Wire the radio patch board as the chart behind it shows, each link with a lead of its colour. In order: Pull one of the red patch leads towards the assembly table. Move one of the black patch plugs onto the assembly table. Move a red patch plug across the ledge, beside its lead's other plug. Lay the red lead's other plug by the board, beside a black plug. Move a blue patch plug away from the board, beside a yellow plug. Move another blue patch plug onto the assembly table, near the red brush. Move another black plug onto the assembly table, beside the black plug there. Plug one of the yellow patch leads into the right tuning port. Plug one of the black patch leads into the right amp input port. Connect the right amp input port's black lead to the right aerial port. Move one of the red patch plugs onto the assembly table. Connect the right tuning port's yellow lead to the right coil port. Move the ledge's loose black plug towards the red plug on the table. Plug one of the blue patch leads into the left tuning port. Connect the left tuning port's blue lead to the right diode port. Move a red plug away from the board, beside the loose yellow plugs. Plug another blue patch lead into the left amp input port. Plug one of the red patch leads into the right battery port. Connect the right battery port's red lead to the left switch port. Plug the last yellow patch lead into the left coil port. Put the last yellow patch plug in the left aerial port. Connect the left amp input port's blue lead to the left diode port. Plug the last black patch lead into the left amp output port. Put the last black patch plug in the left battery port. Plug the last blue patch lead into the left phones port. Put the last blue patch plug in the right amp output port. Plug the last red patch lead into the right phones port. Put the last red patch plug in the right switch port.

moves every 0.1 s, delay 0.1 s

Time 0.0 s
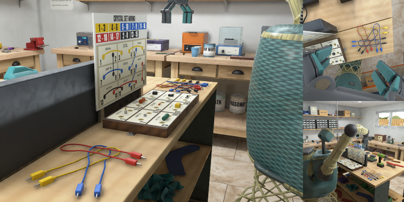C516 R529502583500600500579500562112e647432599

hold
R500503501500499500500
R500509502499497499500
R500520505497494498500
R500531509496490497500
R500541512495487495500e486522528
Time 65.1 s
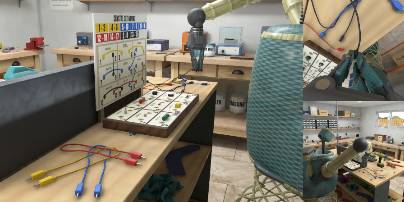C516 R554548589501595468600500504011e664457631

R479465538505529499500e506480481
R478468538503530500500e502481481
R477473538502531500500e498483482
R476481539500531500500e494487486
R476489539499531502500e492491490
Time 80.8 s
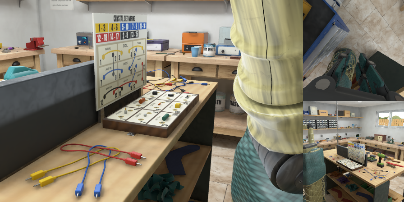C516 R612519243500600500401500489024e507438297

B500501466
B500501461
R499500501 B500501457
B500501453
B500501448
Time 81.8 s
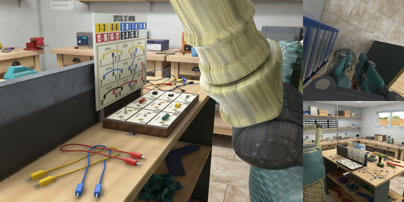C516 R563519253500600500403500526024e484438345

R500500500 B501501427
R500500500 B501501425
B501501423
B501501420
B501501418
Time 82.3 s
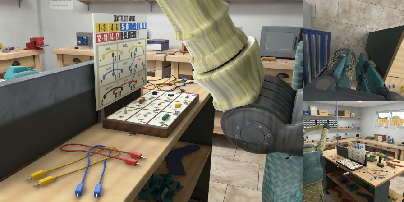C516 R530519272500600500414500552024e480438382

B501501417
B501501415
B501501414
B501501414
B501501413
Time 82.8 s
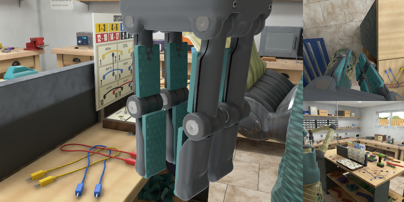C516 R504519299500600500432500574024e485438416

B501501411
B501501411
B501501412
B501501413
B501501413
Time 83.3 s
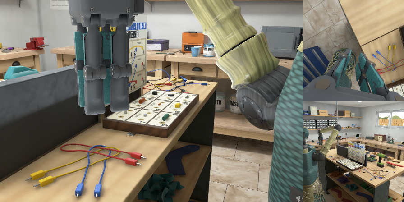C516 R483519343500600500463500593024e510438462

B501502415
B501502415
B502502417
B502502420
B501502421
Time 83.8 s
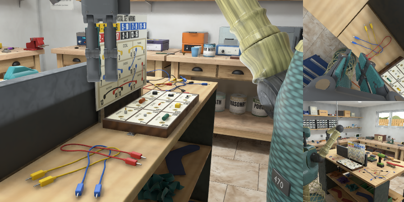C516 R479519381500600500491500600024e535438485

B501502424
B502502428
B502502430
B502502431
B502502435
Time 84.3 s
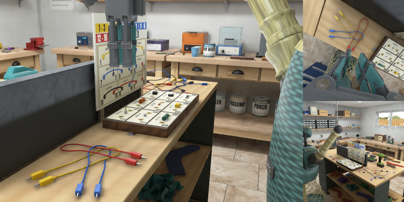C516 R486519422500600500522500598024e574438505

B502503439
B502503442
B501503446
B501503450
R500499499 B501503455
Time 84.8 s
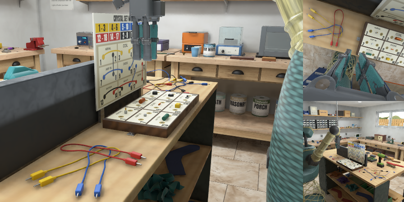C516 R498519446500600500541500591024e597438510

B501503459
R499500499 B501503463
B501503468
B500503472
B500503477
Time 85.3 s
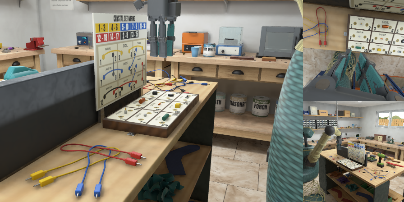C516 R509519462500600500554500584024e616438511

R500500499 B500503483
R499500499 B500503487
R499500499 B500503492
hold
hold
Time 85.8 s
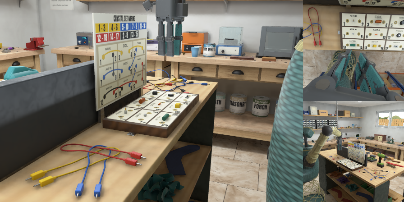C516 R514519469500600500559500581024e625438510

hold
R501501506500498500500 B500500500
R502503513500496500500
R504505525500493500500
R506507535500490500500e512519524
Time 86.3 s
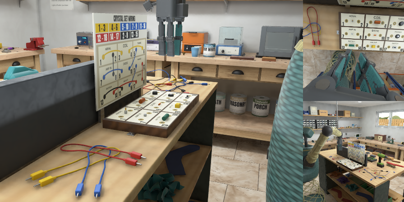C516 R514519471500600500556500583024e625439512

R508509544500487500500e515525529
R509512551500485500500e517527530
R509512552500485500500e517527528
R509511552501485500500e517528526
R508511553501484500500e516528524
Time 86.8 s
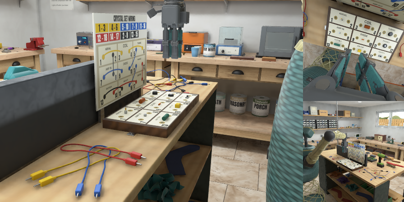C516 R518524495500600499535501594024e634452527

R508511554501484500500e515527522
R509511553501484500500e515526520
R509511553501484500500e514526518
R509511552501485500500e512524516
R508511553500485500500e511523515
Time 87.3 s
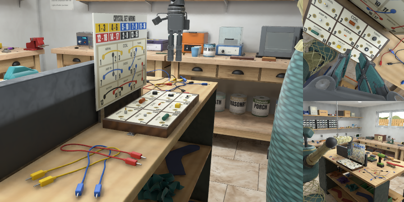C516 R523531527500600500504501600024e643470540

R508511553501484500500e510522513
R509511553501484500500e508522512
R508511553501484500500e507520511
R508511552501485500500e505518509
R508510553501485500500e503517508
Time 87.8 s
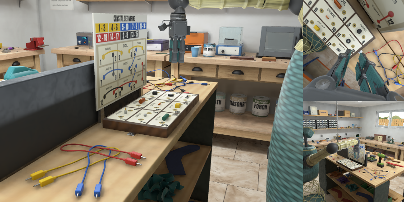C516 R527536553500600499478501597024e647479546

R509510553501484500500e501516508
R508510553501484500500e499515508
R508511552501484500500e497513507
R508510552501484500500e495513507
R508510553501484500500e493513507
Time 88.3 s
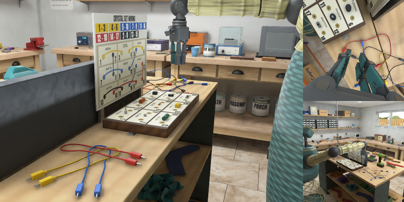C516 R531543581500600499451501587024e647488550

R508511553501485500500e491512506
R508511553501485500500e488511506
R507510552501484500500e486510505
R507509552501484501500e483510506
R507510553501484501500e479511506
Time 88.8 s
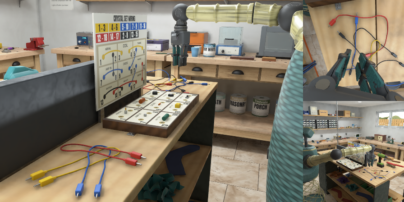C516 R536549613500600499426501567024e640496554

R508511552502484500500e478512505
R506514548502484500500e476514505
R505517542501485500494
R504521533501486500500
R502522523501488500500
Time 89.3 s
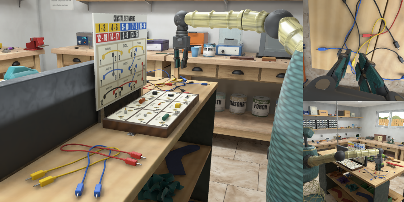C516 R540558639500600499410501543018e627504557

R501517513502492500500
R499510506502495500500
R499504502
hold
hold
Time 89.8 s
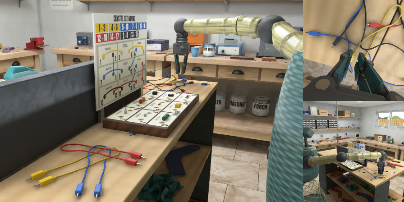C516 R541565644500600500406500533018e624506558

hold
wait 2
R499499498
R499498498
hold
hold
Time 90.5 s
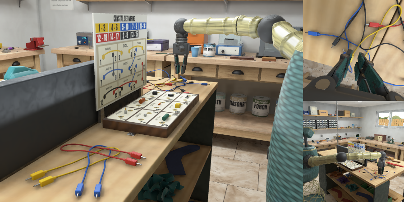C516 R541564644500600500406500533018e625506558

hold
R499502497497502502495
R497506494493504503500
R496511491489507505500
R494515489487510506500
